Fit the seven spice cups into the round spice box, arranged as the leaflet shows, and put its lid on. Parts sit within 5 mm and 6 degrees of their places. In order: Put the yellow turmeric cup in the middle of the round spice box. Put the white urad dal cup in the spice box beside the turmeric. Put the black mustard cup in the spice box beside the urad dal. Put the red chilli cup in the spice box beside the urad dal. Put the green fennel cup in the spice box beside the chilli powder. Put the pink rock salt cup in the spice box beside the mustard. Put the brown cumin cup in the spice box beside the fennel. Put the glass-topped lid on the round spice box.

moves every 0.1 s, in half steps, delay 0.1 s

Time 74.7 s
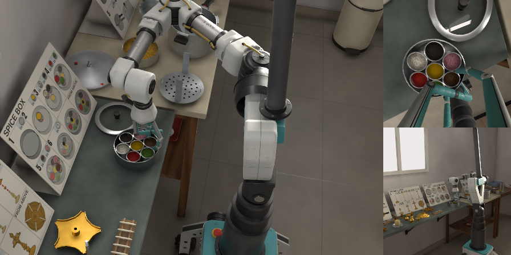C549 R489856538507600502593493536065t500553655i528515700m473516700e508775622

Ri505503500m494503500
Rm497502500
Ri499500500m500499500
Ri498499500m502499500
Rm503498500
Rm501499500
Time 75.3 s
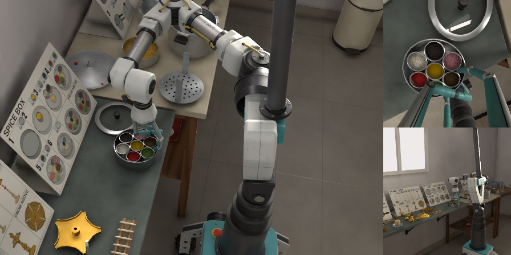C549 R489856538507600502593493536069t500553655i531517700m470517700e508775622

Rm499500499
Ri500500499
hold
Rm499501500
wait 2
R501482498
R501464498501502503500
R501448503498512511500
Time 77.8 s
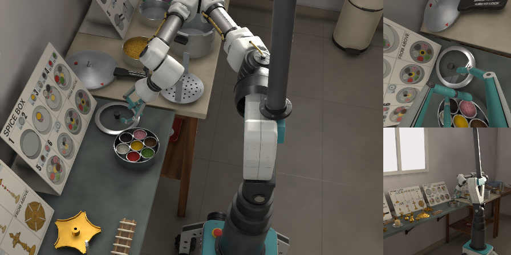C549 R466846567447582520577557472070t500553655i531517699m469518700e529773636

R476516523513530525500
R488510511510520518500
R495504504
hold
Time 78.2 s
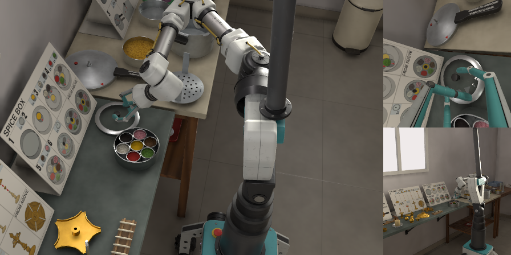C549 R461849573440572535562569464070t500553655i531517699m469518700e521777632

R503498499
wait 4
R502496497
hold
hold
R499516497
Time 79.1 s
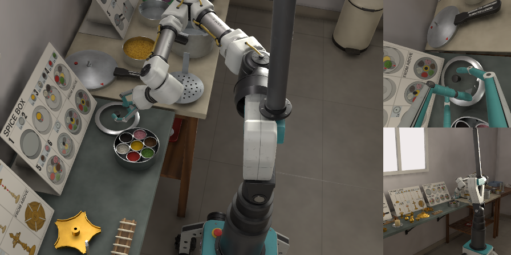C549 R461849573439571537560571464070t500553655i531517699m469518700e520777631

R499534497e500512500
R499544497
R501540498
R501524498
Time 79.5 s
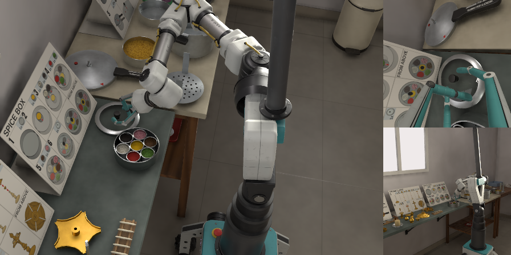C549 R460854573439570537560571464070t500553655i531517699m469518700e519779631

hold
hold
hold
Ri492496500m508495500
Ri494497501m506496501
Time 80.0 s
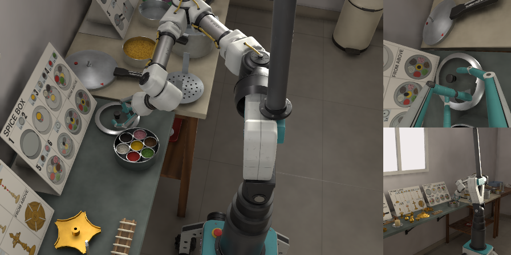C549 R460857573439570537560571464070t500553655i531517699m469518700e519780630

Ri494497501m506496501
Ri493496501m507496501
Ri492496500m508496500
Ri492495499m509495499
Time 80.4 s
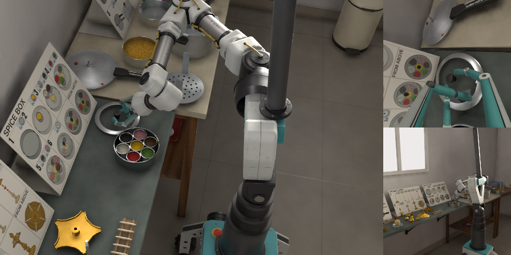C549 R460857573439571536560571464055t500553655i522512701m479512701e519780630

Ri491495499m508495499
Rm506496499
Ri491496499m509495499
Ri490496498m511496498
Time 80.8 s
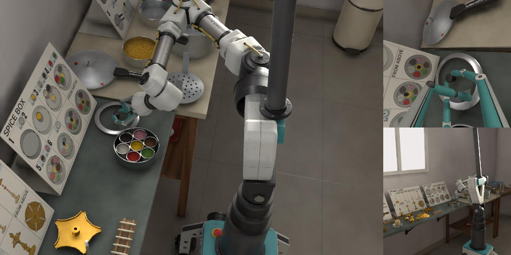C549 R460857573439571536561571464047t500553655i516508701m484508701e519780630

Ri488496497m514496496
Ri486496496m515498496
Ri485498496m515500496
Ri485499496m516501496
R502484497
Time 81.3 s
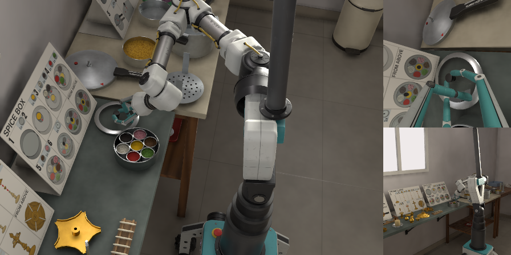C549 R460857573439571537560571464045t500553655i516507701m485507701e519781630

R502462497
R502438497
R501418498
R510416485500502500500e501460498
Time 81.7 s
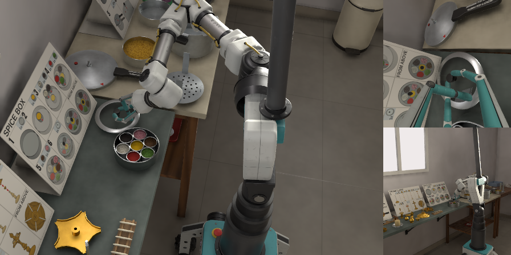C549 R460852573439571536561571464047t500553655i516509701m486511702e519779631

R522432462500506500500e467468474
R535456432500510500500e422466437
R546478408500512500500e390454400
R553490396501512498500e378436367
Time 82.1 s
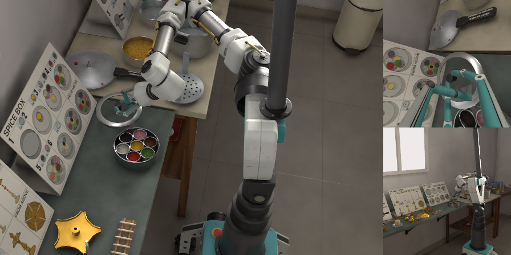C549 R463841568440571537560571462047t500553655i516509701m486511702e514773627

R556494391503512499500e380424342
R559498391503512499500e393422329
R558504392500512500500e413426323
R555508402500512500500e436436327
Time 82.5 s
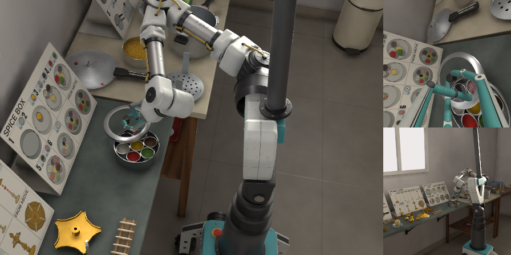C549 R472840551443571542557571458047t500553655i516509701m486511702e493761602

R547512418500512500500e457452350
R535512444501510498500e476470395
R519508470e491486447
hold
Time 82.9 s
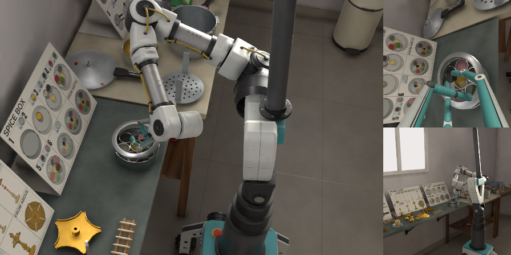C549 R480842537445570546554571455047t500553655i516509701m486511702e483752574

hold
hold
hold
R502498497499500502500
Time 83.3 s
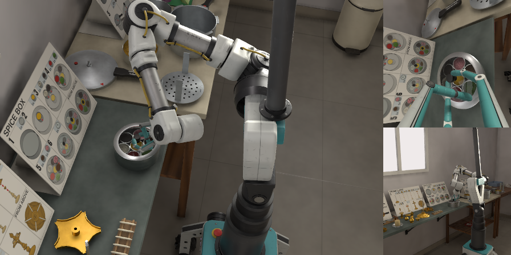C549 R481843535446571546554571454047t500553655i516509701m486511702e483751572

R503500499494500506500e506484502
R503504502488500511500e510472499
R503506502
R503510499
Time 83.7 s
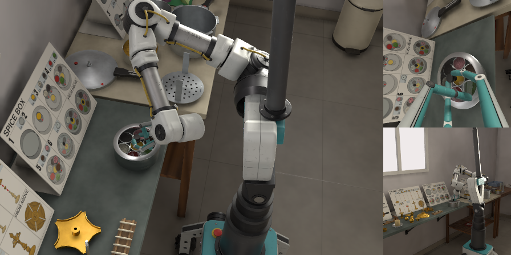C549 R481843536445570544552571452047t500553655i516509701m486511702e483750571

R502514497499500502500
R501514498
R501512498
R504510498
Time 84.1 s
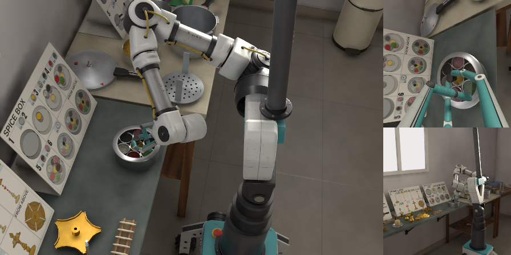C549 R480846536443570543550571451047t500553655i516509701m486511702e483750570

R502508497
hold
hold
Ri493500498m507499498
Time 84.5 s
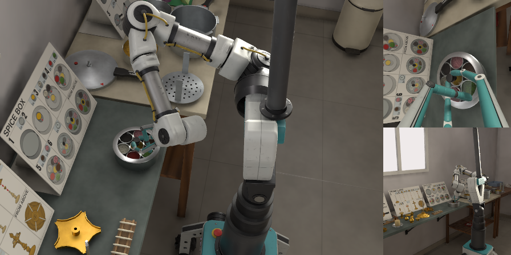C549 R481847536443570543550571451047t500553655i516508701m486511701e483751569

Ri507504500m493504500
Ri506504499m494504499
Ri506505499m494504499
R503500499i506504500m493503500
Ri503503500m495501500
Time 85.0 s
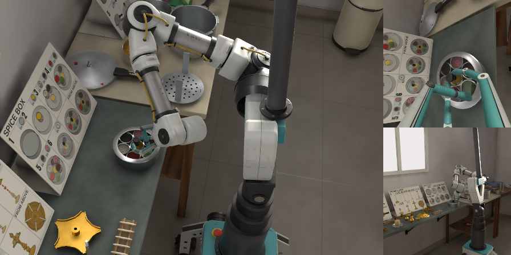C549 R480847536443570543550571451056t500553655i522512701m480514701e482751569

Ri501501499m497500499
R501498498
Ri500500499
Rm499500500
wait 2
R502472497t500441541i493496500m507496500e509476513
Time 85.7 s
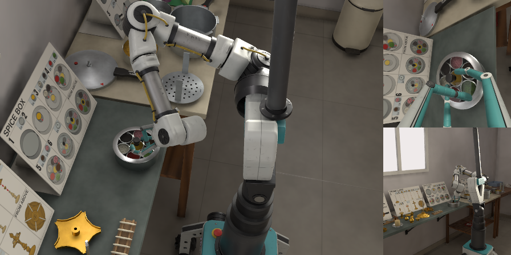C549 R480848536443570543550571451061t500553655i525514699m475515700e482751569

R505444496t500431543i498499500m502499500e525432506
R516414486t500432530i504502500m496502500e540394490
R529400476t500457508i512507500m488507500e553370472
R537406467t500471503i514509500m485508500e551388468
